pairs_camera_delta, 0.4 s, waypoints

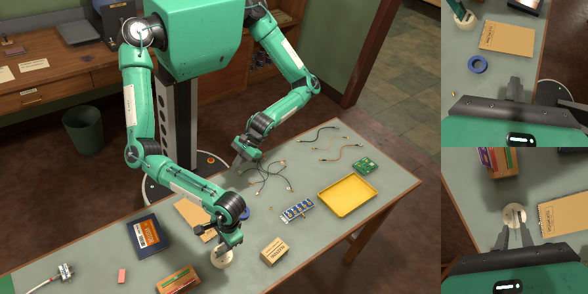R 11 314 1060, -7 70 71, -55 -62 56, 25. L 49 87 1263, -50 82 28, -63 -57 52, 0. Camera 1061, 6 -70 -71

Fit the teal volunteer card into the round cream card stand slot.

R: position x=-3 y=-35 z=-24 rotation rx=-2.1 ry=+1.1 rz=-1.2 grip=+20 | L: position x=+0 y=+0 z=+0 grip=+1
